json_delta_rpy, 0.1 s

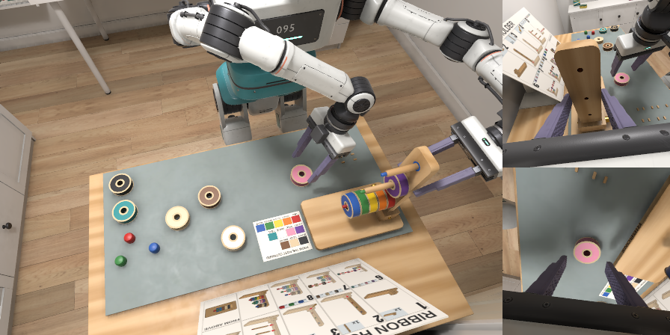R 427 -9 77, 6 -33 -94, 99 17 0, 79. L 578 176 196, 0 -82 -57, -100 0 0, 60. Base. Camera 779 -252 799, -47 12 -88, 25 97 -1

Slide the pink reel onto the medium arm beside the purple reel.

{"right": {"rotation": {"roll": -0.2, "pitch": 0.0, "yaw": 0.0}}, "left": {"grip": 0.39}}
